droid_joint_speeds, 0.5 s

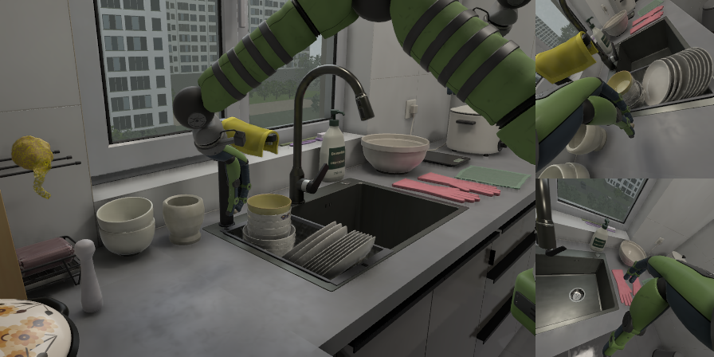R joints -43 32 -1 89 -50 52 65, 602 97 367, 0 0 -100, 100 0 0, 118, tips 15 -28 141, 23 110 144, 6 110 144. L joints 23 34 -51 86 59 70 -127, 454 696 143, -1 1 -100, -84 55 1, 6, tips 15 -29 146, 23 -51 143, 6 -49 144. Torso joints 501. Camera -430 725 474, 95 -11 -29, -12 -99 0

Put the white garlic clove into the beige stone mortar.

[0.00, 0.00, 0.00, 0.01, 0.00, 0.00, 0.00, 0.00, 0.000, 0.000, 0.000, 0.000, 0.000, 0.000, 0.000, 0.000, 0.000, 0.20, 0.34, 0.06, -0.69, 0.32, -0.08, 0.68, 1.00, 0.000, 0.000, 0.000, 0.000, 0.000, 0.000, 0.000, 0.000, 0.000, 0.001]
